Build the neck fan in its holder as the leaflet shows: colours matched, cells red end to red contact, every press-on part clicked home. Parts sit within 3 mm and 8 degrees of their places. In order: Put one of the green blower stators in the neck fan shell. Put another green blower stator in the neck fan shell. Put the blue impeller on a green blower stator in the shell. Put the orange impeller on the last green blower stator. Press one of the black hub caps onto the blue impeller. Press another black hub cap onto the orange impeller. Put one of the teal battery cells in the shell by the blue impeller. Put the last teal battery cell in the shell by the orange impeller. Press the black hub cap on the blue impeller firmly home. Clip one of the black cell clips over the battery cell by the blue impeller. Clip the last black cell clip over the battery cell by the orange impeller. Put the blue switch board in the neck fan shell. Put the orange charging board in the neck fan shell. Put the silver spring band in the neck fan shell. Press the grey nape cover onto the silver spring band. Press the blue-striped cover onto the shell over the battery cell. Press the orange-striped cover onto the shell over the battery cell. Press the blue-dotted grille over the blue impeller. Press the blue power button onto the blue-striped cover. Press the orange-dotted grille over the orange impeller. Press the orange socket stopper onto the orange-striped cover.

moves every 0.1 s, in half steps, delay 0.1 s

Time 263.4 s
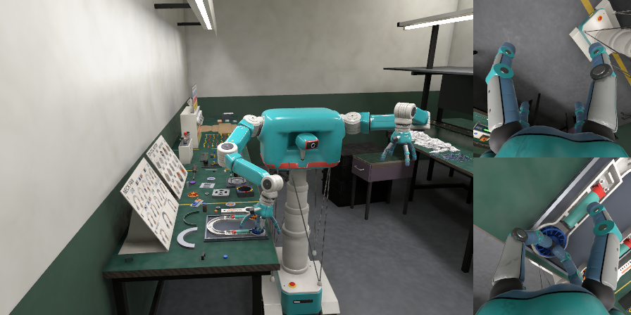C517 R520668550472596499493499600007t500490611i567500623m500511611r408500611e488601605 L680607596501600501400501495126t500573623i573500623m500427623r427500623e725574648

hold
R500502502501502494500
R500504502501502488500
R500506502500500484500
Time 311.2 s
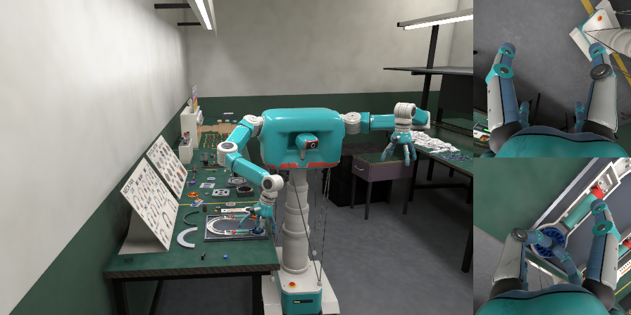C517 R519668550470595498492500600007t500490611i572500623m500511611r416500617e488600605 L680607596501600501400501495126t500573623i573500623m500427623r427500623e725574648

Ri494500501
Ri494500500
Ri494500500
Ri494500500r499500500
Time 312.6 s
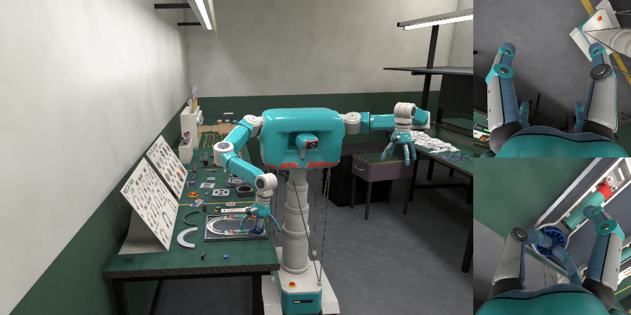C517 R519668550483599498493500600007t500490611i564500622m500511611r407500611e484601607 L680607596501600501400501495126t500573623i573500623m500427623r427500623e725574648

Ri489500502
R500510502500500496500i487500503
R500510502501500492500i485500503
hold
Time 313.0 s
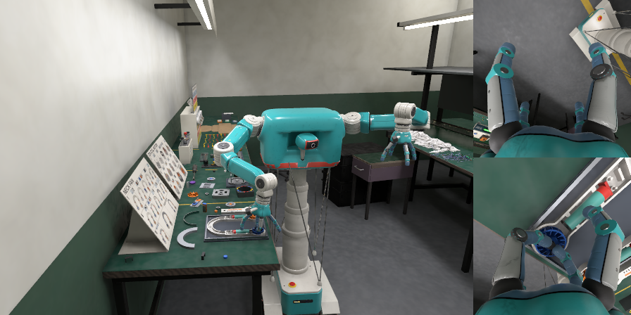C517 R519668550483599498493501600007t500490611i564500622m500511611r407500611e483601607 L680607596501600501400501495126t500573623i573500623m500427623r427500623e725574648

Ri496500501
Ri493500502
Ri491500502
Ri488500503
Ri486500503
Ri483500503
R500512502503498490500
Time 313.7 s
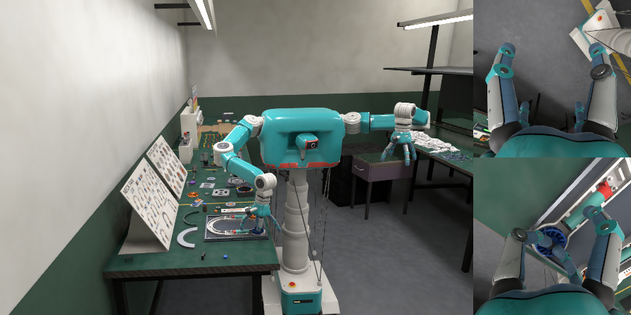C517 R519668550484599498493501600007t500490611i564500622m500511611r407500611e483601607 L680607596501600501400501495126t500573623i573500623m500427623r427500623e725574648

R500512502503498488500
R500512502501500488500i497500501
Ri494500502
Ri491500502
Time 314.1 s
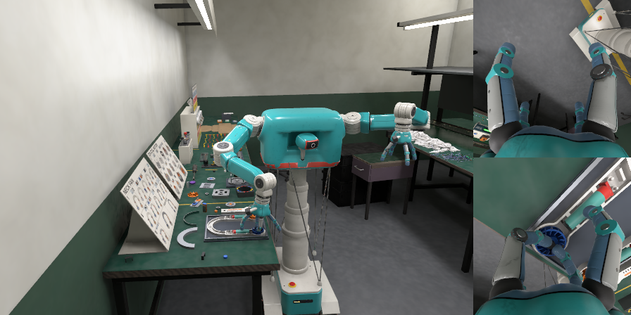C517 R519668550485599498492501600007t500490611i564500622m500510611r407500611e483601607 L680607596501600501400501495126t500573623i573500623m500427623r427500623e725574648

Ri488500503
Ri486500504
Ri485500504
hold
R500512502501500486500
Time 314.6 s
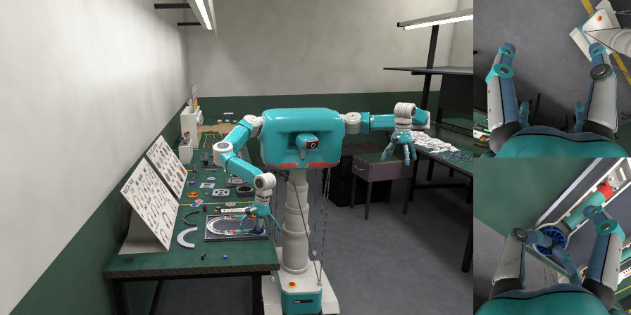C517 R520668550485599498492501600007t500490611i564500622m500510612r407500611e483601607 L680607596501600501400501495126t500573623i573500623m500427623r427500623e725574648

R500512502502500484500
R500514502504500484500
hold
Ri496500501
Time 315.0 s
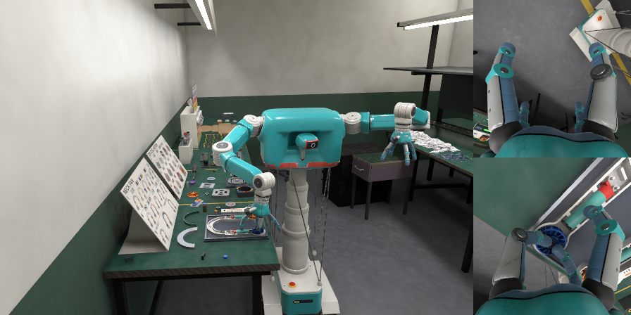C517 R520668550487599499492500600006t500490611i564500622m500510612r407500611e482601607 L680607596501600501400501495126t500573623i573500623m500427623r427500623e725574648

Ri493500502
Ri490500503
Ri487500504
Ri485500505
R500514502501500486500
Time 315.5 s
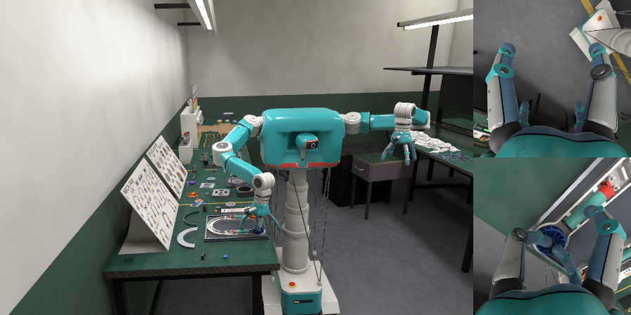C517 R520668550487599499492500600006t500490612i565500622m500510612r407500611e482601607 L680607596501600501400501495126t500573623i573500623m500427623r427500623e725574648

R500514502502500482500
hold
hold
hold
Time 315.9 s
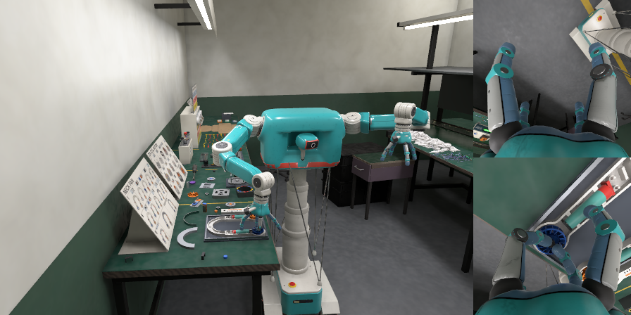C517 R520667550488599498492501600006t500490612i565500622m500510612r407500611e482601608 L680607596501600501400501495126t500573623i573500623m500427623r427500623e725574648

R500516502504500480500
R500516502504500478500
hold
hold
hold
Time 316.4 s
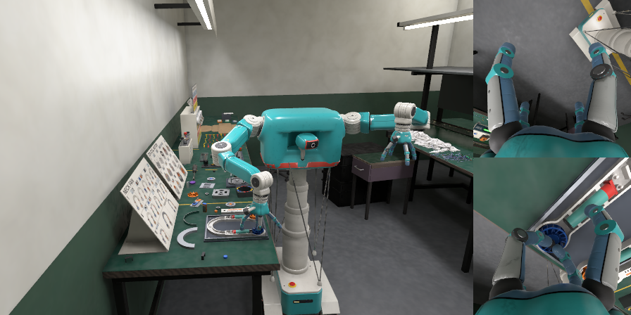C517 R520667550493600499493501600006t500490612i567500623m500510612r407500611e481601608 L680607597501600501400501495126t500573623i573500623m500427623r427500623e725574648

hold
hold
R498520504
R498516504501500492500
R498510504501500494500
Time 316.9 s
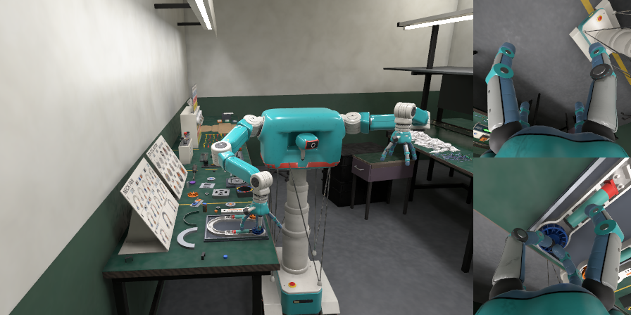C517 R520667550493600499493501600006t500490612i567500623m500510612r407500611e481601608 L680607596501600501400501495126t500573623i573500623m500427623r427500623e725574648

R500502502500500496500i492500500
R502494502500500496500i492500500
R504486502500498498500
R500476500i493500499
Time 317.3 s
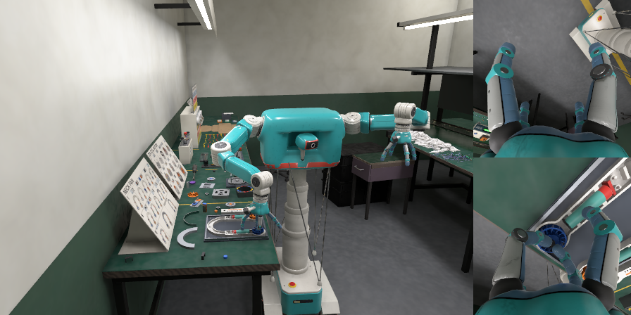C517 R520666550492600499493501600006t500490612i559500623m500510612r407500611e481600608 L680607596501600501400501495126t500573623i573500623m500427623r427500623e725574647

R500470500500500498500i499500500
R500472502i503500500
R500480502
R500486502
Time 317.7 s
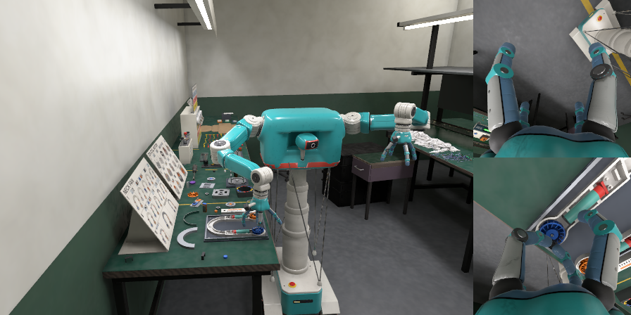C517 R520661550492600499492501600006t500490612i558500623m500510612r407500611e480597608 L680607596501600501400501495126t500573623i573500623m500427623r427500623e725574647

R500490502
hold
R500496500
R500496500
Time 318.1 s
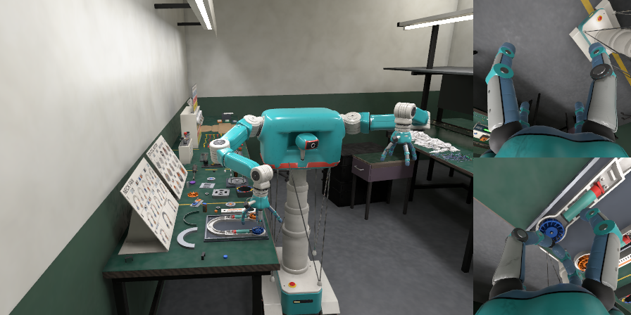C517 R520660550493600499492501600006t500490612i560500623m500510612r407500611e480597608 L680607596501600501400501495126t500573623i573500623m500427623r427500623e725574648

hold
hold
Ri507500500
Ri517500496
Ri519500494
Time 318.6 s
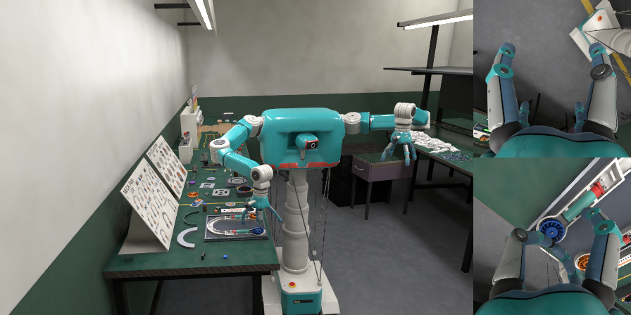C517 R520660550493600499492501600006t500490612i566500623m500510612r407500611e480597608 L680607596501600501400501495126t500573623i573500623m500427623r427500623e725574648

Ri517500493
Ri513500494
Ri510500496
Ri508500496
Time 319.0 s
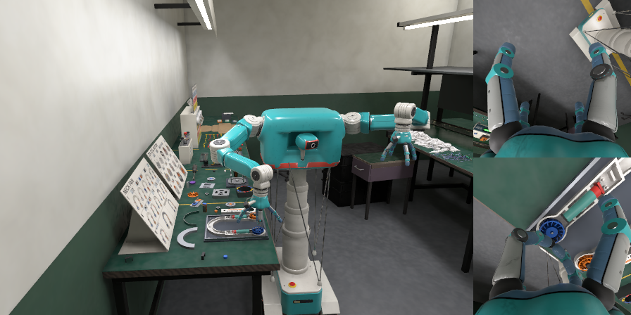C517 R520660550493600499492501600006t500490612i585500615m500510612r407500611e480597608 L680607596501600501400501495126t500573623i573500623m500427623r427500623e725574648

Ri507500496
hold
hold
R500502502
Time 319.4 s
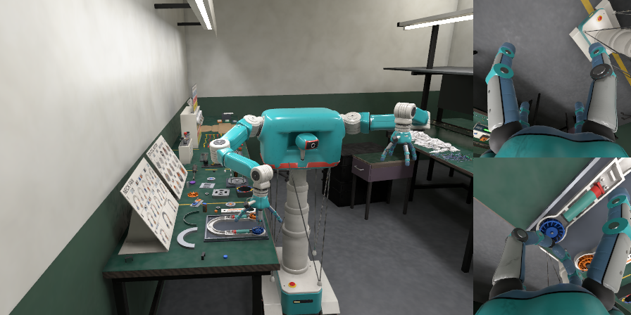C517 R520660550493600499492501600006t500490612i591500612m500510612r407500611e480597608 L680607596501600501400501495126t500573623i573500623m500427623r427500623e725574648

R498506502
R498512504
R498516504
R498514502
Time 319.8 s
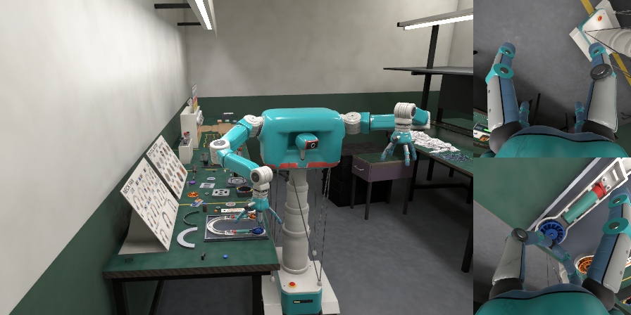C517 R520663550492600499492501600006t500490612i592500612m500510612r407500611e480598608 L680607596501600501400501495126t500573623i573500623m500427623r427500623e725574648

R498510502
R498506502
hold
R500498502
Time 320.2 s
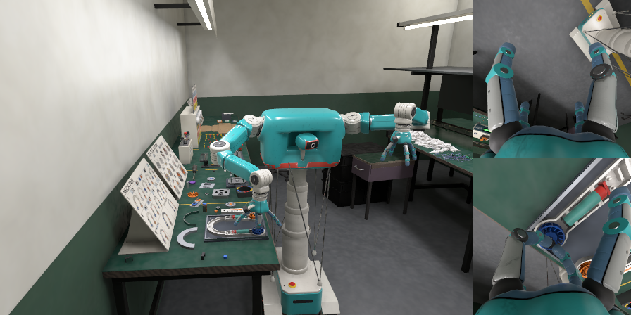C517 R520665550493600499492501600006t500490612i592500612m500510612r407500611e480599608 L680607596501600501400501495126t500573623i573500623m500427623r427500623e725574648

hold
R500498502
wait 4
R500500502
R500506502
R500510502
R500508500
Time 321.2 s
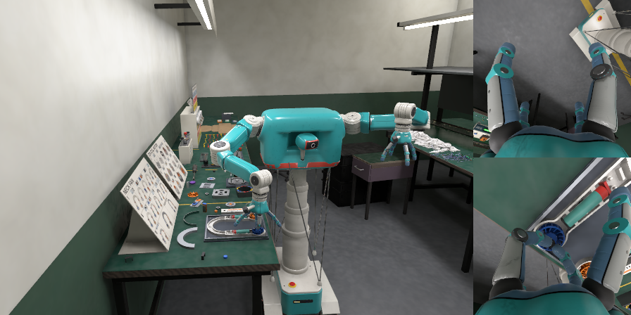C517 R519666550493600499492501600006t500490612i592500612m500510612r407500611e480600608 L680607596501600501400501495126t500573623i573500623m500427623r427500623e725574648

R500506500
hold
R500500502
hold
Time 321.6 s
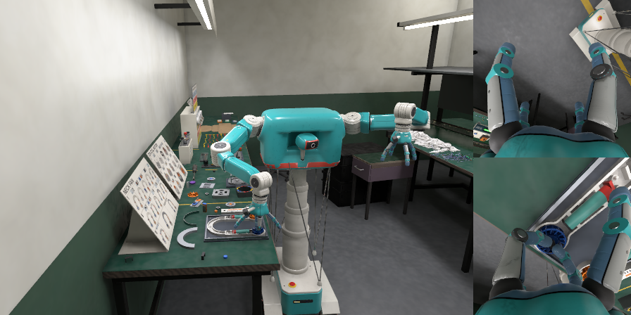C517 R519667550492600499492501600006t500491612i592500612m500510612r407500611e480601608 L680607596501600501400501495126t500573623i573500623m500427623r427500623e725574648

hold
hold
Rt500511490m500482484
Rt500501500m500499500
Rt500498500m500501500
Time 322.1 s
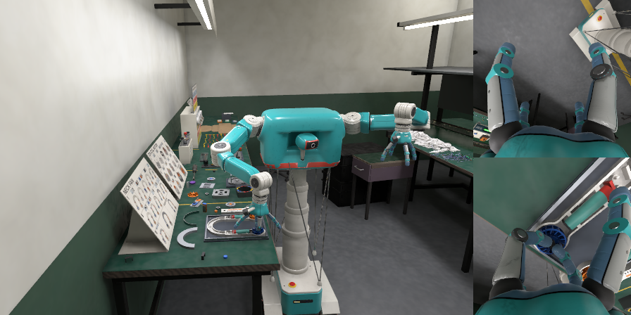C517 R519668550492600499492501600006t500490612i592500612m500510612r407500611e480601608 L680607596501600501400501495126t500573623i573500623m500427623r427500623e725574648

Rt500497500m500503500
Rt500496500m500505500
Rt500493500i501500499m500508500r499500499
Ri503500498m500506499r498500498
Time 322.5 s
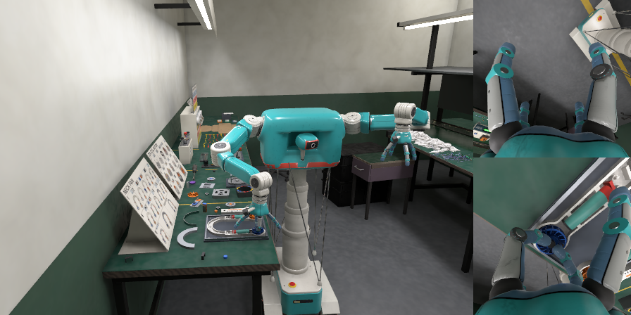C517 R519668550492600499492501600015t500486612i592500611m500514612r407500611e480601608 L680607596501600501400501495126t500573623i573500623m500427623r427500623e725574648

Rt500497499r497500498
Rm500501499
Ri502500499
hold
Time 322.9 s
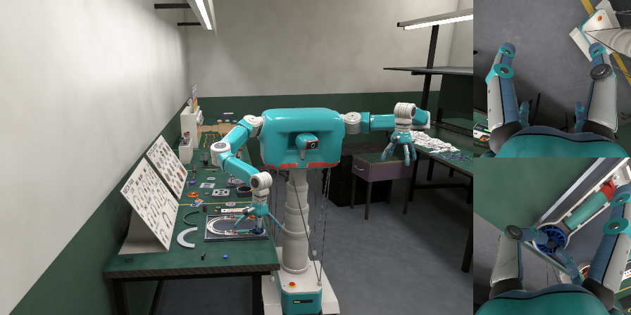C517 R519668550492600499492501600021t500483611i596500608m500517611r404500609e480601608 L680607596501600501400501495126t500573623i573500623m500427623r427500623e725574648

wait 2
Rr500500499
R500496502
R500494502r499500499
R500486502500502498500r497500497
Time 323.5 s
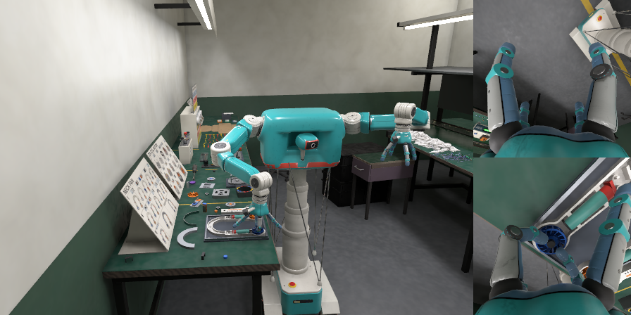C517 R519667550492600499492501600021t500483611i596500609m500517611r406500611e480601608 L680607596501600501400501495126t500573623i573500623m500427623r427500623e725574648

R500476502500506498500r497500497
R500474502500514498500r497500497
R502478500500524498500
R502484500498532496500
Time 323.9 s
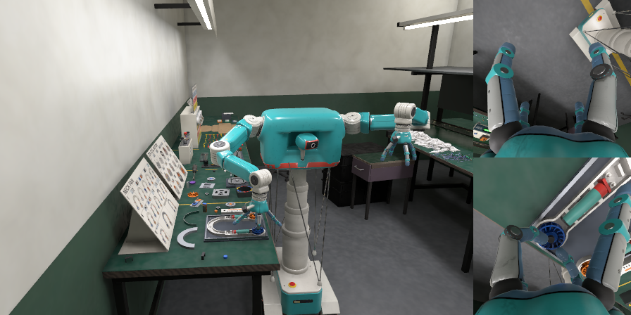C517 R520664550494600499500501600021t500483611i596500609m500517611r406500611e479599608 L680607596501600501400501495126t500573623i573500623m500427623r427500623e725574648

R502486500498536496500e498508504
R500488502500536496500
R500488502501534494500
R500490502498530496500
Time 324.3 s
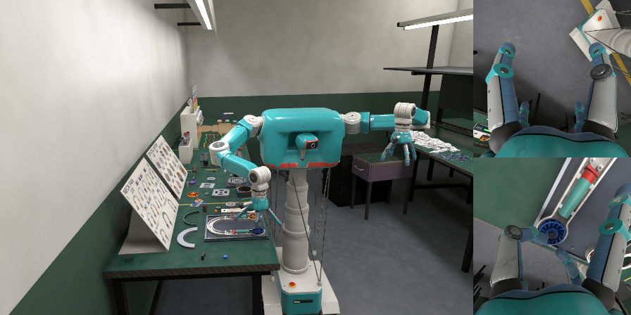C517 R520661550497600500526501597021t500483611i596500609m500517611r406500611e479600609 L680607596501600501400501495126t500573623i573500623m500427623r427500623e725574648

R500490502498524498500
R500492502500516498500
R500494502500510498500
hold
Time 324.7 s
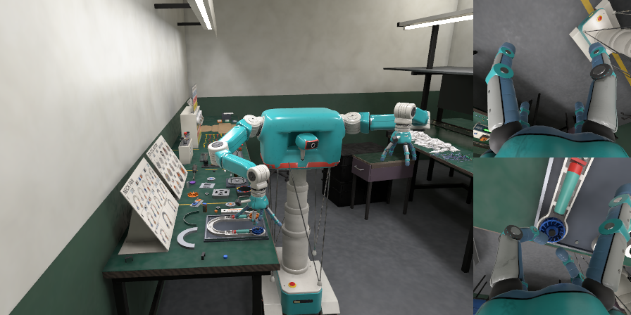C517 R520660550499600500541500591021t500483611i596500609m500517611r406500611e478600609 L680607596501600501400501495126t500573623i573500623m500427623r427500623e725574648

R502496502500502500500
hold
hold
hold
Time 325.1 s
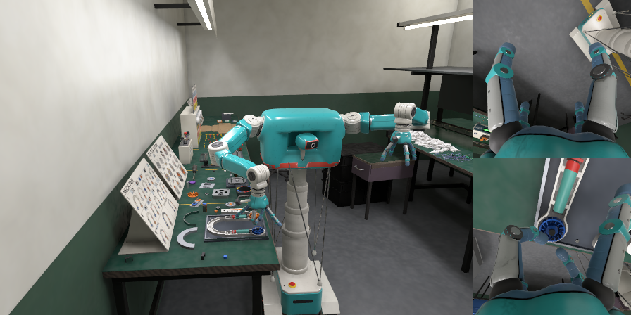C517 R520660550499600500542500591021t500483611i596500609m500517611r406500611e478600609 L680607596501600501400501495126t500573623i573500623m500427623r427500623e725574648

hold
R500502500t500505500m500495500r498500498
R500506500
R498508502m500495500
R498508502t500504500m500495500
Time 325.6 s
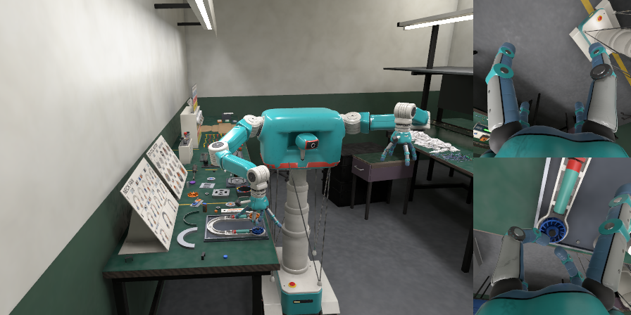C517 R520661550499600500542500591012t500487611i596500609m500513611r407500611e478600609 L680607596501600501400501495126t500573623i573500623m500427623r427500623e725574648

R500508502t500504500m500495500r497500497
R500508500t500504500m500495500
R500508500t500504501m500495500
R500508502t500505501m500495500
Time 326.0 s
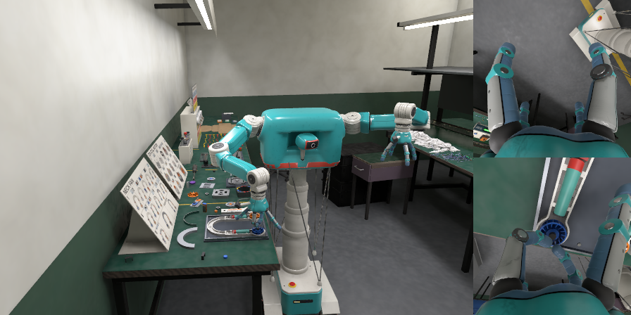C517 R520664550499600500542500591001t500492611i596500609m500507612r407500611e479602609 L680607596501600501400501495126t500573623i573500623m500427623r427500623e725574648

R500508502t500505500m500495500
R500508502t500502498m500497498r497500497
R500508502t500506495i498500502m500491493r499500499
R500508502t500503498i495500504m500495497r502500501
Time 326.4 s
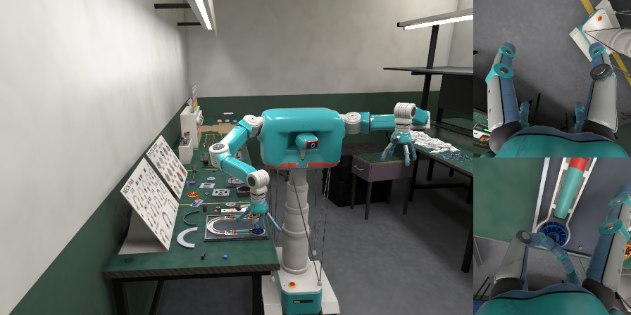C517 R520666550499600500542500591000t500495611i596500609m500505611r408500612e479603610 L680607596501600501400501495126t500573623i573500623m500427623r427500623e725574648

R500506502i495500504
R500504502
Ri496500503
Rt500506495i496500503m500490493
Rt500510492i495500503m500485488r498500499
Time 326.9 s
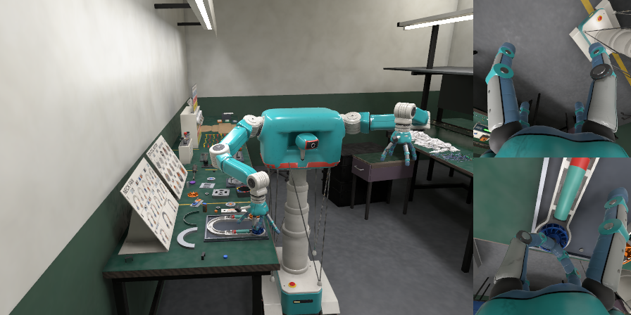C517 R520667550499600500542500591000t500495611i590500614m500505612r413500616e479603610 L680607596501600501400501495126t500573623i573500623m500427623r427500623e725574648

Rt500511491i494500504m500484486r499500500
Ri494500504r501500501
R500504500i494500503
R500510500i495500503r502500501
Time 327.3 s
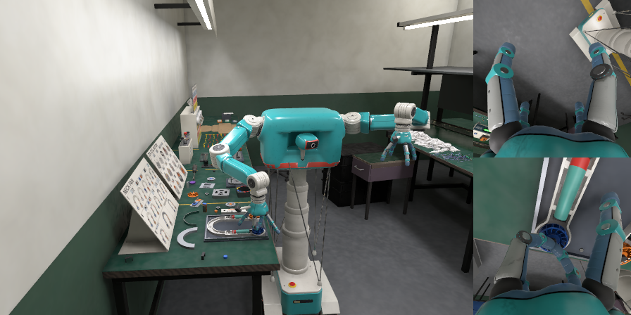C517 R520667550499600500542500591000t500496611i583500619m500504611r413500616e480603610 L680607596501600501400501495126t500573623i573500623m500427623r427500623e725574648

R500514502i495500502r502500501
R500518502i495500502
R500518500t500510492r503500502
R500520502r504500502
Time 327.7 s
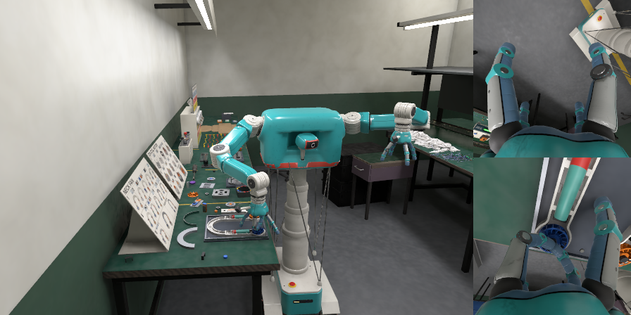C517 R520668550499600500542501591000t500496610i577500621m500505610r415500618e480604610 L680607596501600501400501495126t500573623i573500623m500427623r427500623e725574648

Ri499500501r504500502
Rm500484489
Rr503500502
Rr504500502
R500512502r503500501
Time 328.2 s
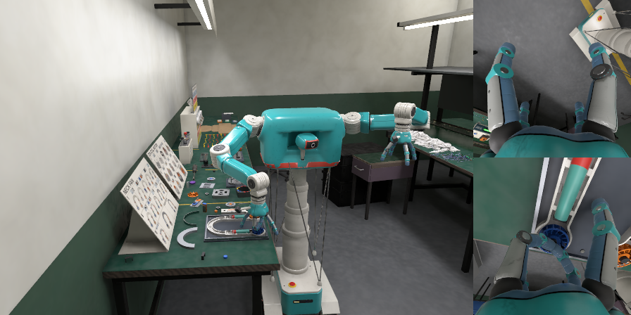C517 R520668550499600499542501591000t500496609i576500622m500504609r420500620e480604610 L680607597501600501400501495126t500573623i573500623m500427623r427500623e725574648

R500504502r501500500
R500500502r501500500
R500496502r502500501
Rm500485488
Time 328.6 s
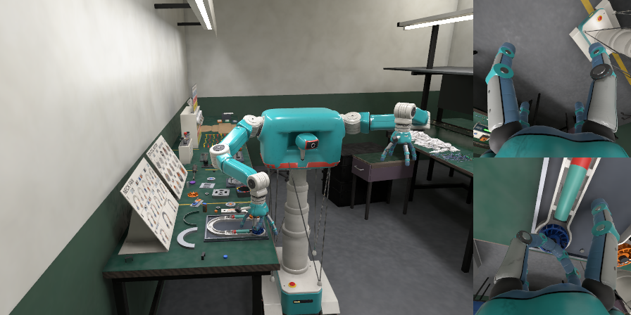C517 R520668550499600500542500591000t500496610i576500622m500504610r423500621e480604610 L680607596501600501400501495126t500573623i573500623m500427623r427500623e725574648

hold
hold
R498488500
R498476502
R500462502
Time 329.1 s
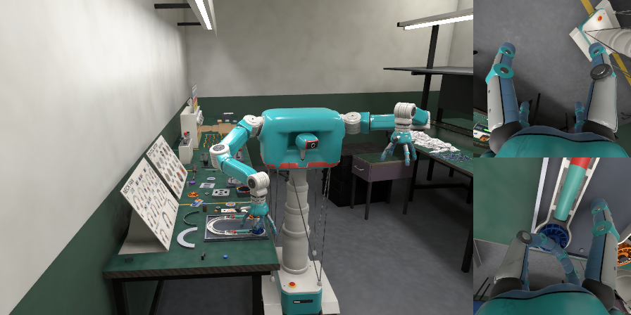C517 R520666550499600500542500591000t500496611i576500622m500503610r425500622e479602610 L680607596501600501400501495126t500573623i573500623m500427623r427500623e725574648

R502456502
R500462502
R500470502
hold
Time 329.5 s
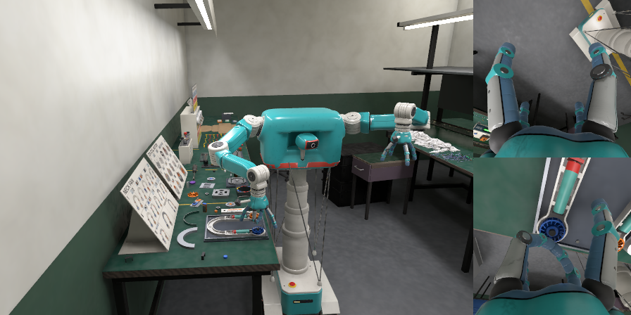C517 R520659550499600500542500591000t500496611i576500622m500503610r425500622e478599609 L680607596501600501400501495126t500573623i573500623m500427623r427500623e725574648

hold
R500498502t500506495i496500502m500490492r504500501
Rt500501499i495500502m500497498r505500502
Rt500500499i498500500m500499498r501500500
Rt500492505m500507505r499500500
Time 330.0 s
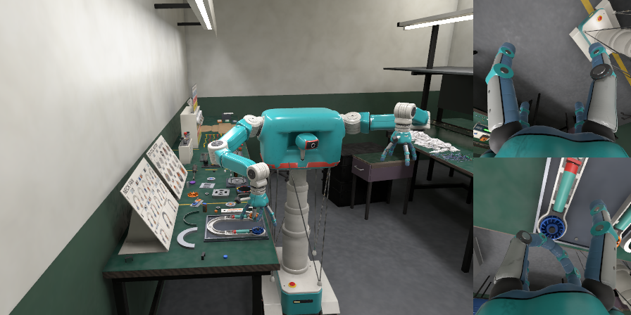C517 R520658550499600500542500591000t500495611i572500624m500504611r428500623e478599609 L680607596501600501400501495126t500573623i573500623m500427623r427500623e725574648

Rt500474514m500528515
Rt500449515i501500500m500548516
Rt500449509m500558508
Rt500460499
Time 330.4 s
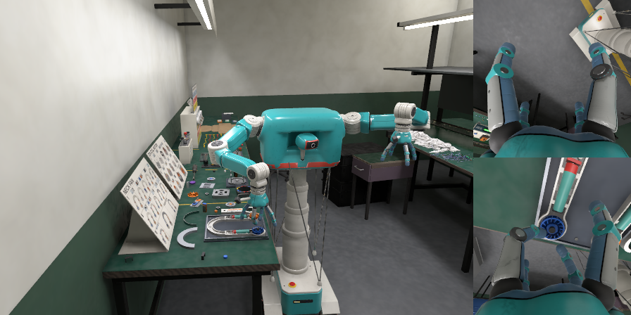C517 R520658550499600500542500591064t500459627i573500623m500537627r427500623e478599609 L680607596501600501400501495126t500573623i573500623m500427623r427500623e725574648

Rt500477495m500527495
hold
hold
R500476502t500503500i495500500m500498499r505500500
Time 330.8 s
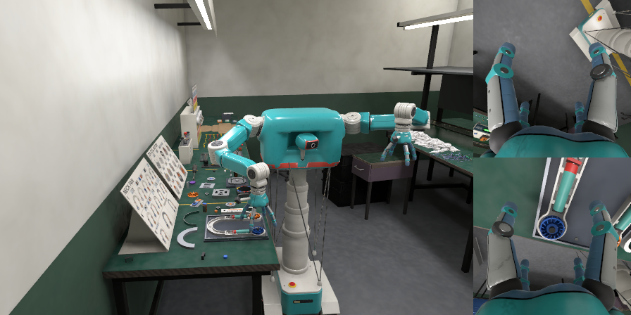C517 R520658550499600500542500591126t500428623i573500623m500572624r427500623e478599609 L680607596501600501400501495126t500573623i573500623m500427623r427500623e725574648

R495456508t500513500i488500500m500489499r513500500
R475458532502490500500i488500500
R454474560508478503500t500510499i489500499m500490499r511500499
R443486575510474503500t500506500i489500500m500489500r511500500
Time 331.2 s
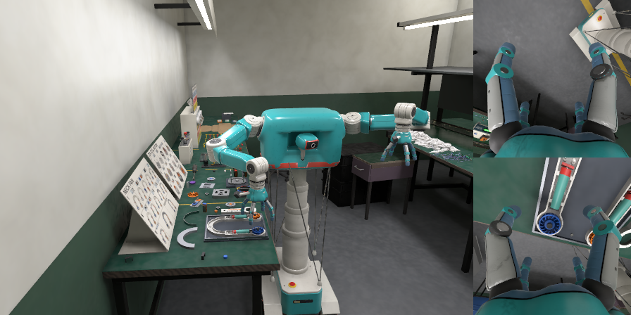C517 R517651554499600501538499593109t500439623i561500623m500562623r439500623e471595613 L680607596501600501400501495126t500573623i573500623m500427623r427500623e725574648

R440494581512472503500t500505500i488500500m500488500r512500500
R440498583512470503500t500505500i488500500m500488500r512500500
R440498583512472503500t500506500i488500500m500488500r512500500
R438498580512472503500t500507500i488500500m500488500r512500500
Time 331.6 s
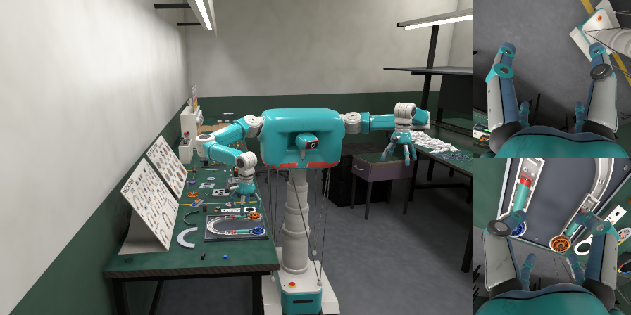C517 R502650574495599509515492599086t500447623i546500623m500547623r454500623e457592624 L680607596501600501400501495126t500573623i573500623m500427623r427500623e725574647

R436498580512472501500t500508500i488500500m500488500r512500500
R436498578514470501500t500509500i488500500m500488500r512500500
R434498576514470501500t500509500i488500500m500488500r512500500
R432500576514470499500t500512500i488500500m500488500r512500500
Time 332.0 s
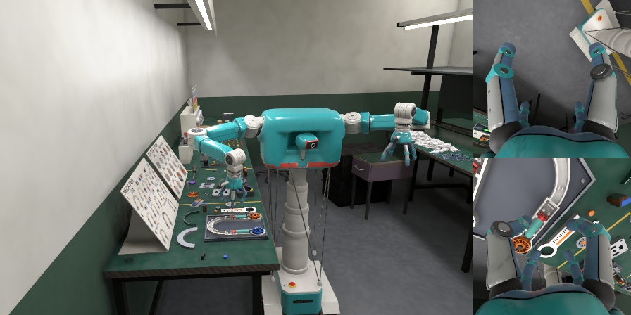C517 R490650588491598516496484599065t500456623i534500623m500535623r466500623e447586638 L680607596501600501400501495126t500573623i573500623m500427623r427500623e725574647

R431498574514472499500t500512500i495500500m500495500r505500500
R434498576514472499500t500512500i495500500m500494500r505500500
R438498580514472497500t500507500i498500500m500498500r502500500
R446498583512474497500t500505498i488500496m500488496r512500496
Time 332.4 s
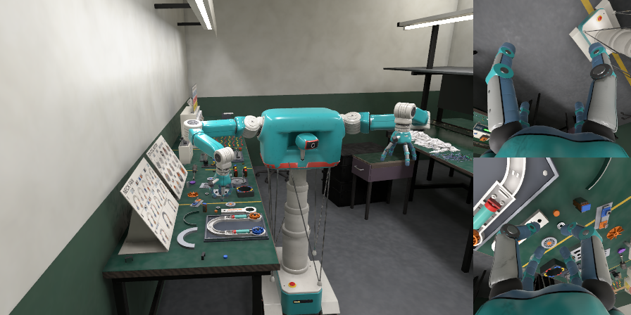C517 R474651607488596524472473592041t500471623i525500623m500526623r475500623e441577652 L680607596501600501400501495126t500573623i573500623m500427623r427500623e725574647

R452498584512476497500t500503500i499500500m500498500r501500500
R461498569510480499500t500506498i493500497m500493497r507500497
R471498551508486499500t500513495i485500493m500485493r515500493
R483498531506492499500t500501500i500500501m500500501r500500501
